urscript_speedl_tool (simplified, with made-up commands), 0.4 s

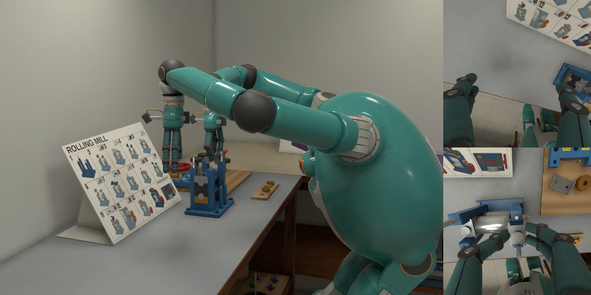R -30 401 1693, 1 100 3, 33 -3 94, 22, tips 0 -19 144, 12 19 146, -12 20 146. L -127 340 1375, 0 100 0, 7 0 100, 126, tips 0 75 145, 12 -74 147, -12 -74 147. Base. Camera 1369, 0 22 98, 100 1 0

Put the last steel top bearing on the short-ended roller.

right: speedl(in_tool([0.000, -0.002, 0.057, -0.01, -0.02, 0.00]), a=5)
right: rq_move(240)
right: set_thumb([0.000, 0.000, 0.000])
right: set_index([0.000, 0.000, 0.000])
right: set_middle([0.000, 0.000, 0.000])
left: speedl(in_tool([0.000, 0.000, 0.000, 0.00, 0.00, 0.00]), a=5)
left: rq_move(0)
left: set_thumb([0.000, 0.000, 0.000])
left: set_index([0.000, 0.000, 0.000])
left: set_middle([0.000, 0.000, 0.000])
set_base([0.000, 0.000, 0.000])
